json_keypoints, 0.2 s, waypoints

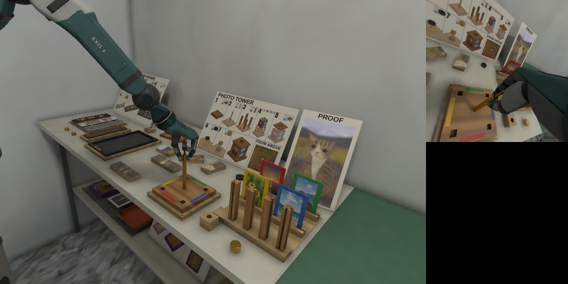R 119 -600 151, 7 1 -100, -2 -100 -1, 2, tips 15 35 124, 16 59 125, 7 45 63. Base. Camera -644 -469 535, 88 -26 -39, -26 -96 5
{"arm": {"points": [111.0, -601.0, 270.8, 119.5, -589.2, 151.1, 118.9, -611.1, 151.0], "thumb": [15.3, 34.8, 124.1], "index": [16.4, 58.7, 125.1], "middle": [6.8, 44.7, 62.8]}, "base": [0.0, 0.0, 0.000]}

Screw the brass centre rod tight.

{"arm": {"points": [111.2, -601.1, 270.7, 119.7, -587.9, 151.1, 119.1, -612.7, 150.9], "thumb": [14.8, 30.8, 124.1], "index": [16.9, 62.7, 125.1], "middle": [6.8, 43.7, 65.4]}, "base": [0.2, 0.0, 0.000]}
